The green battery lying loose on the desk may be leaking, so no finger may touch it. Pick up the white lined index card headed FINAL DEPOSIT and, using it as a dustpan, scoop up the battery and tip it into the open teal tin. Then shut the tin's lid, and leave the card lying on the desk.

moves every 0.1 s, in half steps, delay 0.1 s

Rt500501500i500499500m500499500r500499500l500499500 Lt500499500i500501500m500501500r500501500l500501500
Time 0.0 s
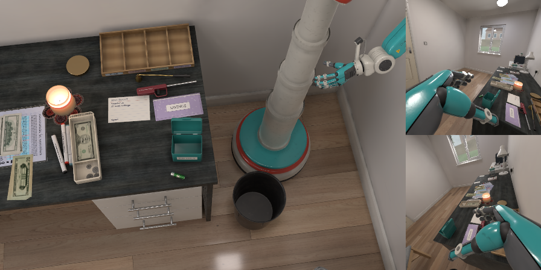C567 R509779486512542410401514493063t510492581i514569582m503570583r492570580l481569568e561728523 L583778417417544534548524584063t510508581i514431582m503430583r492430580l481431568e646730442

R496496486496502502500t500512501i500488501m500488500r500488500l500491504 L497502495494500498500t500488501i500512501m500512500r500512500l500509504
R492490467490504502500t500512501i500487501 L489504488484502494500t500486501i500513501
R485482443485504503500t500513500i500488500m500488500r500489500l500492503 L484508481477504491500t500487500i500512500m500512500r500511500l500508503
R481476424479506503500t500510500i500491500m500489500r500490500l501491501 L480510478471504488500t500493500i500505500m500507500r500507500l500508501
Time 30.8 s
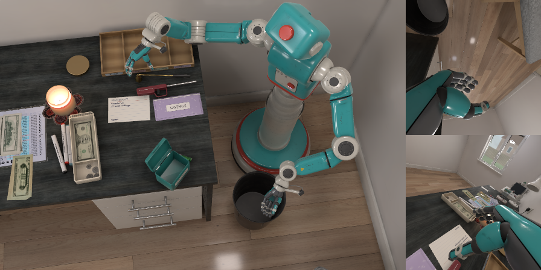C567 R449820442504589454408485463063t510493581i514569582m503570583r492570581l482567569e495830488 L558890341467503406520402490030t509489582i514449583m503449583r492448580l481447572e617849388

R464484548496512492500
R482490527498508496500
hold
hold
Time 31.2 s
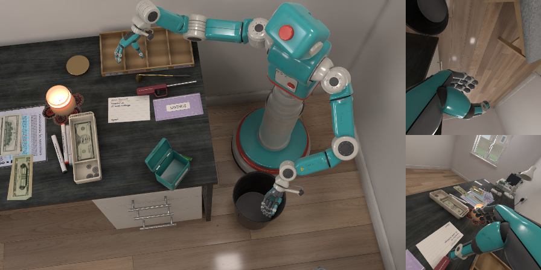C567 R440817453505587450404490472063t510493581i514569582m503570583r492570581l482567569e494823488 L558890341467503406520402490030t509489582i514449583m503449583r492448580l481447572e617849388

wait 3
R506498500
R507498498
hold
hold
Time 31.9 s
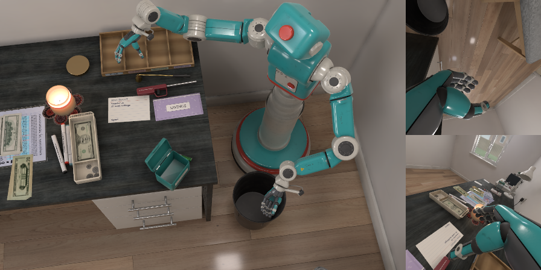C567 R441817452505587450404490473063t510493581i514569582m503570583r492570581l482567569e494823488 L558890341467503406520402490030t509489582i514449583m503449583r492448580l481447572e617849388

hold
R504502501 L502502501
R503512500e498514493 L502514501e497518500
R503528500e496532489 L503530503e499538502
R503542500e496546489 L502542501e499550502
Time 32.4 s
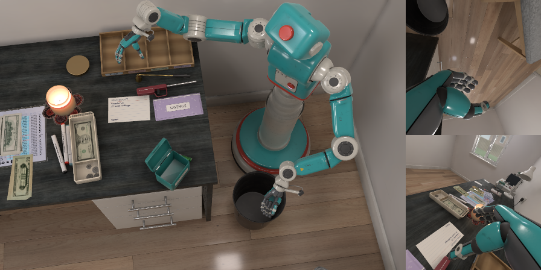C567 R441818452505587450404490473063t510493581i514569582m503570583r492570581l482567569e494825488 L558890341467503406520402490030t509489582i514449583m503449583r492448580l481447572e617850388

R503552500e496554492 L503552500e496554502
R504552501e495554493 L503550500e497552500
R504546501e495550493 L503546503e498550499
R504542501500500500500e496546492 L503544503e498548499
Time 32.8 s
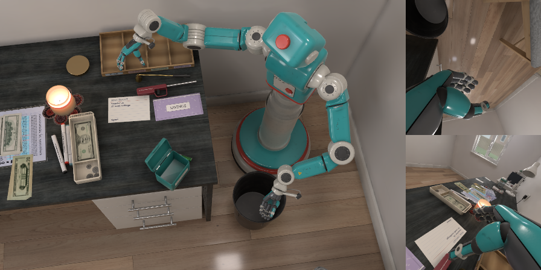C567 R440829452505587450404490473063t510493581i514569582m503570583r492570581l482567569e493836487 L558902341467503406520402490030t509489582i514449583m503449583r492448580l481447572e617861389

R504540501e496544492 L502538501500500500500e497546497
R504538501e496542492 L502536501e498544496
R504538501e495544493 L502538501e500546497
R504536501e495544490 L503538500e500548497
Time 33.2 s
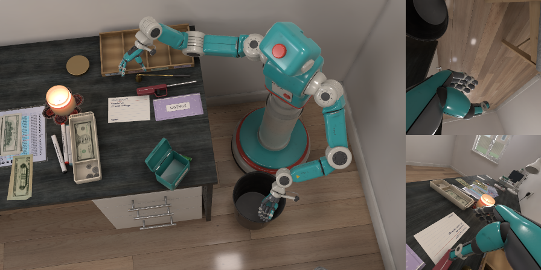C567 R440837452505587450404490473063t510493581i514569582m503570583r492570581l482567569e493846486 L558910341467503406520402490030t509489582i514449583m503449583r492448580l481447572e618871388

R504530501e493540489 L503530500e501544496
R506516502e495526490 L503516500e503532497
Re498510493 L502502501
R503498503
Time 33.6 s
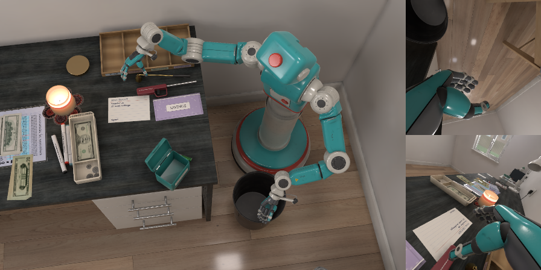C567 R441845452505587450404490473063t510493581i514569582m503570583r492570581l482567569e492854485 L558918341467503406519402490030t509489582i514449583m503449583r492448580l481447572e619880387

hold
hold
hold
hold
R504500495499498502500
